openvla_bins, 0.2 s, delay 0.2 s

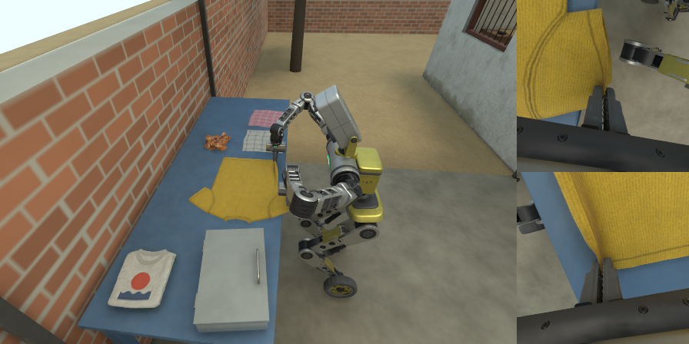R 103 -77 1609, 1 76 65, -99 -7 9, 3. L 154 158 1331, 1 76 65, 99 7 -10, 4. Base. Camera 1013, -1 -76 -65

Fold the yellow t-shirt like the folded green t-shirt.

128 128 128 128 128 128 0 128 128 128 128 128 128 13 128 128 128
